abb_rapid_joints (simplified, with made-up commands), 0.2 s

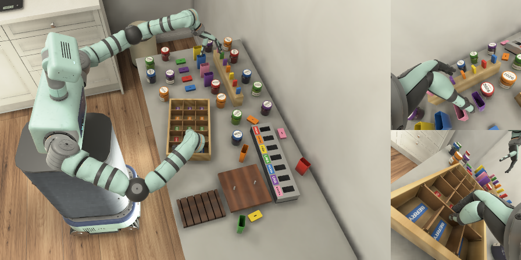R joints 72 43 -49 78 125 -84 -20, 562 -84 894, -6 4 -100, 8 100 4, 0, tips 12 35 104, 18 44 106, 2 44 105. L joints 81 59 -37 54 104 -83 53, 708 337 1046, 2 -44 -90, -98 -19 7, 81, tips 13 10 103, 18 -89 104, 3 -90 105. Torso joints 198. Base. Camera 520 -878 2158, 5 56 -82, 100 -9 0
T_ROB_R: MoveAbsJ [72.1,43.4,-48.9,77.9,124.7,-84.3,-19.9], v10, fine, tool0;
T_ROB_R: g_MoveTo 0.0;
T_ROB_R: Set_thumb [11.6,34.9,103.8];
T_ROB_R: Set_index [18.0,43.6,105.9];
T_ROB_R: Set_middle [2.0,44.1,104.9];
T_ROB_L: MoveAbsJ [81.3,58.6,-37.2,54.0,103.7,-82.9,52.5], v10, fine, tool0;
T_ROB_L: g_MoveTo 80.6;
T_ROB_L: Set_thumb [12.7,10.4,103.3];
T_ROB_L: Set_index [17.8,-89.1,104.2];
T_ROB_L: Set_middle [3.4,-89.6,105.2];
Set_torso [198.4];
Set_base [0.0,0.0,0.0];

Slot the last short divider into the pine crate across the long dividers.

T_ROB_R: MoveAbsJ [72.0,43.4,-48.9,78.0,124.6,-84.3,-19.9], v10, fine, tool0;
T_ROB_R: Set_thumb [17.9,72.0,78.2];
T_ROB_R: Set_index [13.9,13.6,86.9];
T_ROB_R: Set_middle [4.0,32.0,97.8];
T_ROB_L: MoveAbsJ [89.0,47.0,-43.6,48.3,94.1,-83.9,52.7], v500, fine, tool0;
Set_base [0.1,-0.2,0.0];
